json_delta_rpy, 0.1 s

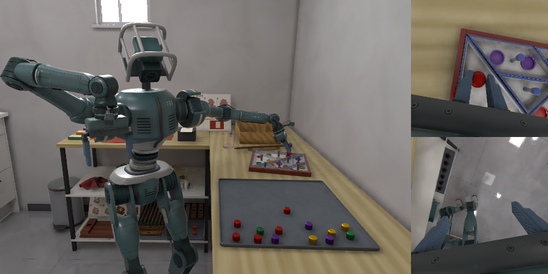R 383 -291 291, 0 0 -100, 0 -100 0, 110. L 164 835 55, 40 30 -87, 60 -80 0, 24. Base. Camera 1216 -552 583, -78 57 -26, 59 81 1

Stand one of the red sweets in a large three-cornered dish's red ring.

{"left": {"position": {"x": 0.0, "y": 0.3, "z": -2.9}, "grip": 0.21}}
